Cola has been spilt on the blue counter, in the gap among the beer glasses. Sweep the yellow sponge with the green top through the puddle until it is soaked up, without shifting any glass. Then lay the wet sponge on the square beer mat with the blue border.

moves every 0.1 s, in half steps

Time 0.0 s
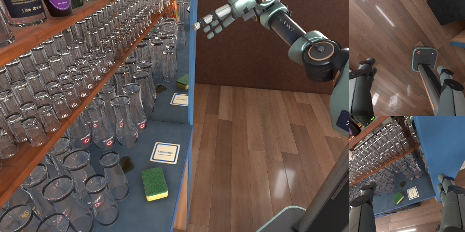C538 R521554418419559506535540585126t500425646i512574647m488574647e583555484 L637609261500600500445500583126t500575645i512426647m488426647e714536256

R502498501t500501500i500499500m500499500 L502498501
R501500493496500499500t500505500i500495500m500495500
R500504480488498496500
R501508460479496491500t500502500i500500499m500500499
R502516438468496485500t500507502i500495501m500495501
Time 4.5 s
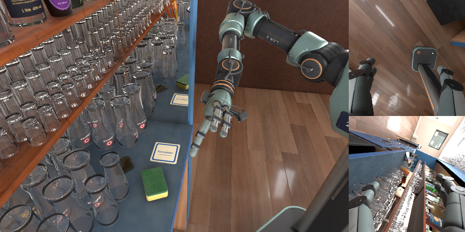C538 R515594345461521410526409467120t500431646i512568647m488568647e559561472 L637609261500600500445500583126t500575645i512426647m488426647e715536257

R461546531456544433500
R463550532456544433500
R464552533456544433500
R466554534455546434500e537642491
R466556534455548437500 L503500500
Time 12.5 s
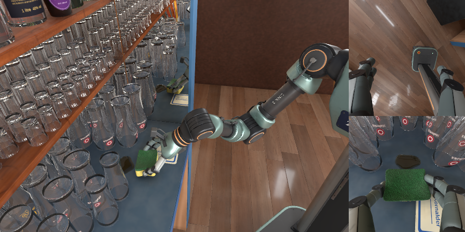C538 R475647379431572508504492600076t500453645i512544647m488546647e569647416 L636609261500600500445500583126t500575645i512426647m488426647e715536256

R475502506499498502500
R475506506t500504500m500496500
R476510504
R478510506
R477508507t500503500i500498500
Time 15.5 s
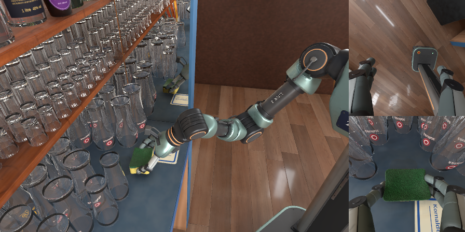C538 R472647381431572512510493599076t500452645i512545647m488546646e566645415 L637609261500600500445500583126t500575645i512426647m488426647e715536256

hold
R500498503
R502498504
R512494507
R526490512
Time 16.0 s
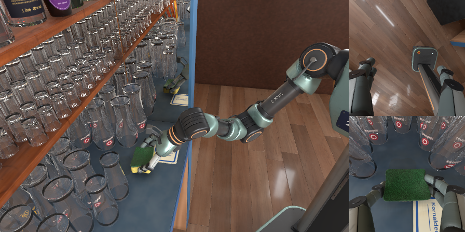C538 R473646381432572512510493599076t500452645i512544647m488546646e567645416 L636609261500600500445500583126t500575645i512426647m488426647e715536256

R544484522500502500500
R557480531500504500500
R558482540500506500500
R554488545500508500500
R544500542500510500500
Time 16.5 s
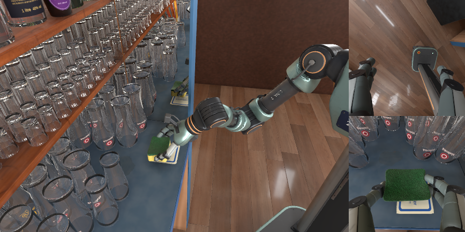C538 R487643391432571515515493599076t500452645i512544647m488546646e571646428 L637609261500600500445500583126t500575645i512426647m488426647e715536256

R533510536500508500500
R520522523498506499500
R510526513
R504522505501502498500
R503516502
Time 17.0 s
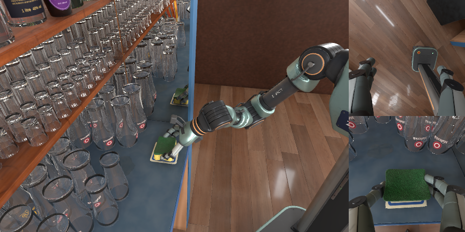C538 R491648395433572518519492598076t500452645i512544647m488546646e575646436 L636609261500600500445500583126t500575645i512426647m488426647e714536256

R502508501500500500500
hold
hold
hold
Rt500503500i500498500m500497500
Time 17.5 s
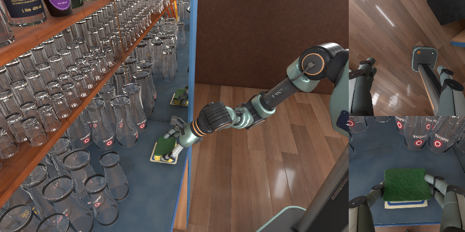C538 R491649395433572518519493598076t500452645i512545647m488546646e576647436 L636609261500600500445500583126t500575645i512426647m488426647e714536256

Rt500498501i500503501m500502501
Rt500489501i500513501m500511501
Rt500485501i500518500m500517500
Rt500486500i500516499m500515499
Rt500490499i500509499m500509499
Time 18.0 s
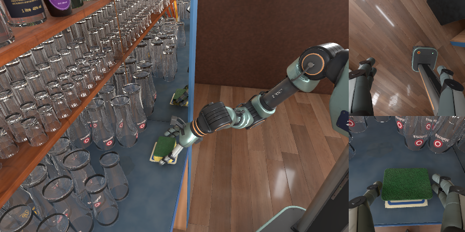C538 R491649395433572518519493598107t500438646i512561647m488562647e576647436 L636609261500600500445500583126t500575645i512426647m488426647e714536256

Rm500503499
hold
Rt500501500
Rt500501500
R502496501
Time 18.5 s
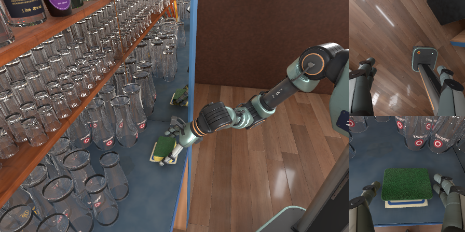C538 R491649395433572518519493598114t500434645i512565647m488565646e576647436 L636609261500600500445500583126t500575645i512426647m488426647e714536256

R506486499500500503500
R511470499501500506500
R516452495502498507500
R523436490503498510500
R526430480503500510500
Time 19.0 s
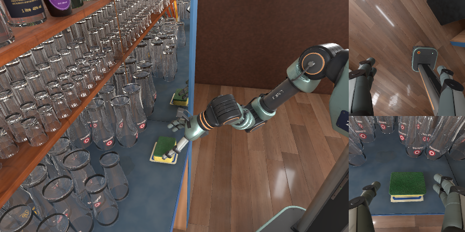C538 R495638393428567518518492598114t500434645i512565647m488565646e576648432 L636609261500600500445500583126t500575645i512426647m488426647e714536256

R524434473503500510500
R522444472503500510500
R518454476501500508500
R513466483501500506500
R509478489502500504500
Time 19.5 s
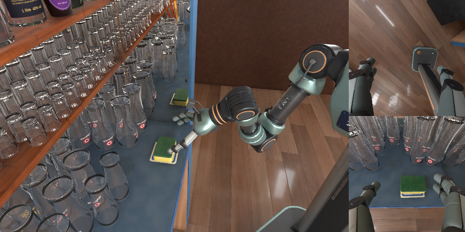C538 R499625386424562519518492598114t500434645i512565647m488565646e578652410 L637609260500600500445500583126t500575645i512426647m488426647e714536256

R505488496
hold
hold
hold
hold
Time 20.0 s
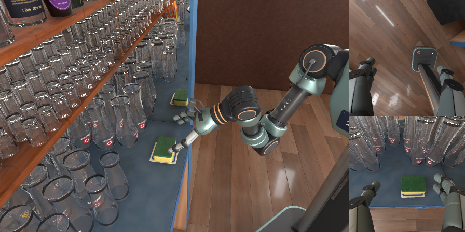C538 R500624386424562520518492598114t500434645i512565647m488565646e579652406 L637609261500600500445500583126t500575645i512426647m488426647e715536256

hold
hold
hold
hold
hold
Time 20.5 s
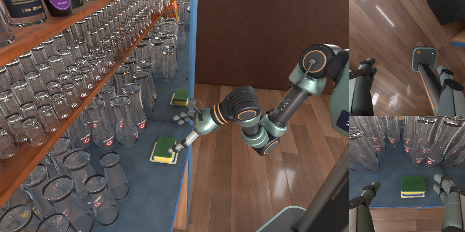C538 R500624386424562520518492598114t500434645i512565647m488565646e579652406 L637609261500600500445500583126t500575645i512426647m488426647e715536256

hold
hold
hold
hold
hold
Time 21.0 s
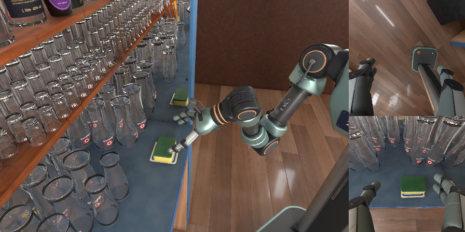C538 R500624386424562520518492598114t500434645i512565647m488565646e579652406 L637609261500600500445500583126t500575645i512426647m488426647e715536256

hold
hold
hold
hold
hold
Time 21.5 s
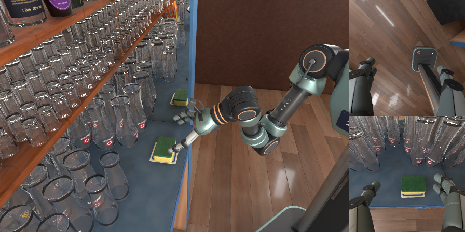C538 R500624386424562520518492598114t500434645i512565647m488565646e579652406 L637609261500600500445500583126t500575645i512426647m488426647e715536256

done
